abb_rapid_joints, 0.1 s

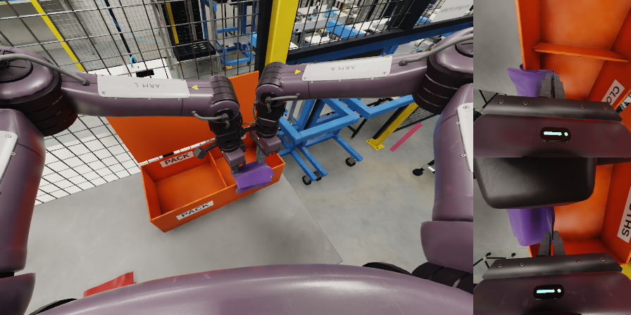R joints 109 27 -120 93 -68 22 45, 492 -127 127, -10 5 -99, 94 34 -8, 5. L joints 104 9 -111 90 -66 18 103, 459 -32 126, -5 -11 -99, 94 34 -9, 4. Torso joints 774. Base. Head -6 53. Camera 131 -8 627, 60 -6 -80, -10 -100 0
T_ROB_R: MoveAbsJ [109.1,27.5,-119.8,93.4,-68.0,22.0,44.7], vmax, fine, tool0;
T_ROB_R: g_MoveTo 5.3;
T_ROB_L: MoveAbsJ [104.2,9.5,-110.7,90.5,-65.6,17.5,102.6], vmax, fine, tool0;
T_ROB_L: g_MoveTo 4.1;
Set_torso [773.8];
Set_base [0.0,0.0,0.0];
Set_head [-5.6,52.7];

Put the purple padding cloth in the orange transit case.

T_ROB_R: MoveAbsJ [107.2,26.2,-120.2,91.2,-66.9,21.3,44.1], vmax, fine, tool0;
T_ROB_R: g_MoveTo 7.0;
T_ROB_L: MoveAbsJ [102.5,9.1,-111.8,88.8,-64.6,16.5,101.4], vmax, fine, tool0;
T_ROB_L: g_MoveTo 0.0;
